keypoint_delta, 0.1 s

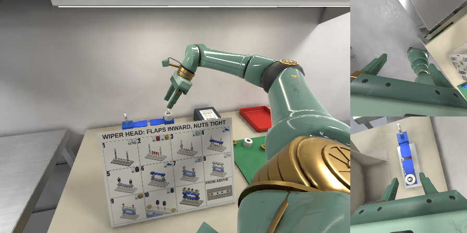R -27 330 571, -49 86 -11, -22 0 98, 56. L -484 165 -67, 0 100 0, 66 0 75, 110. Base. Head -49 35. Camera 567, 0 58 81, 100 0 0

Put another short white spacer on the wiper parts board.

R500505500501501500501501500 L500500500 B500500500 E501500
